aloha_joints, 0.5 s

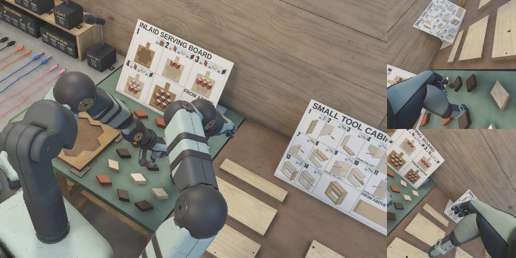R joints 156 11 57 92 62 -27 -11, 505 -63 334, 0 0 -100, 100 0 0, 81, tips 13 -10 103, 18 89 104, 3 90 105, -11 90 102. L joints 149 -11 2 120 -16 8 -10, 496 103 93, 0 0 -100, -92 39 0, 28, tips 13 -11 105, 13 -68 106, 5 -37 62, -9 -34 55. Torso joints 687. Base. Camera -114 -440 1145, 55 40 -73, 67 -73 10
[2.600, -0.186, 0.027, 2.094, -0.286, 0.147, -0.178, 0.35, 0.013, -0.011, 0.105, 0.013, -0.068, 0.106, 0.005, -0.037, 0.062, -0.009, -0.034, 0.055, 2.714, 0.200, 0.997, 1.606, 1.090, -0.470, -0.193, 1.00, 0.013, -0.010, 0.103, 0.018, 0.089, 0.104, 0.003, 0.090, 0.105, -0.011, 0.090, 0.102, 0.687, 0.000, 0.000, 0.000]

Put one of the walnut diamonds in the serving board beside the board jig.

[2.443, -0.166, 0.189, 1.947, -0.135, 0.155, -0.191, 0.35, 0.013, -0.011, 0.105, 0.013, -0.068, 0.106, 0.005, -0.037, 0.062, -0.009, -0.034, 0.056, 2.717, 0.201, 0.998, 1.607, 1.091, -0.471, -0.193, 1.00, 0.013, -0.010, 0.103, 0.018, 0.089, 0.104, 0.003, 0.090, 0.105, -0.011, 0.090, 0.102, 0.687, 0.000, 0.000, 0.000]
